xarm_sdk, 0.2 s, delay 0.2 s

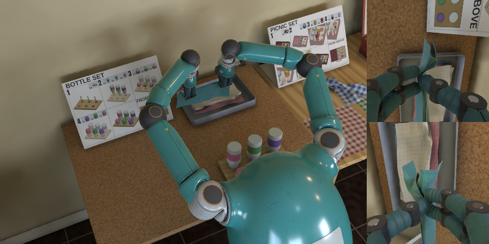R 624 -120 196, 31 -2 -95, -95 4 -31, 0, tips 0 -5 141, 12 4 144, -12 3 145. L 641 42 199, 30 -2 -95, 95 -5 30, 0, tips 0 -2 142, 12 -18 145, -12 -15 145. Base. Camera -558 557 1405, 63 -26 -73, -43 -90 -6
right.set_servo_cartesian([624.3, -119.7, 196.0, -162.1, -0.4, -92.5])
right.set_gripper_position(0)
right.move_thumb(0.0, -4.8, 141.3)
right.move_index(11.5, 4.0, 143.9)
right.move_middle(-11.5, 3.3, 144.5)
left.set_servo_cartesian([641.0, 42.0, 198.8, 162.3, -0.1, 86.8])
left.set_gripper_position(0)
left.move_thumb(0.0, -1.7, 142.4)
left.move_index(11.5, -17.6, 145.4)
left.move_middle(-11.5, -15.3, 145.1)
base.move(0.0, 0.0, 0.0)

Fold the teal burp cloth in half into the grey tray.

right.set_servo_cartesian([624.3, -120.4, 195.9, -162.0, -0.4, -92.6])
right.move_thumb(0.0, 16.9, 127.4)
right.move_index(11.5, -14.0, 133.8)
right.move_middle(-11.5, -16.7, 133.3)
left.set_servo_cartesian([640.9, 42.1, 199.0, 162.2, -0.1, 86.8])
left.move_thumb(0.0, -26.1, 124.0)
left.move_index(11.5, 5.7, 135.5)
left.move_middle(-11.5, 6.4, 135.3)
base.move(0.0, -47.8, 0.0)
